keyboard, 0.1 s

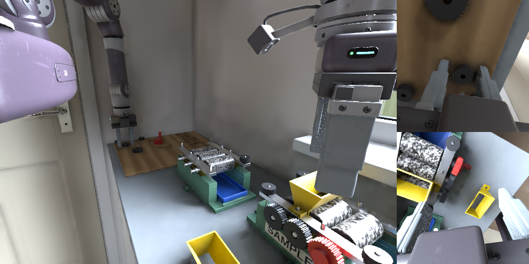R 146 92 205, 0 100 0, -44 0 -90, 94. L -306 282 786, -1 100 -1, -88 -1 -47, 39. Base. Camera 304, 0 28 96, 100 0 0

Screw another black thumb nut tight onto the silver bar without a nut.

L> x25
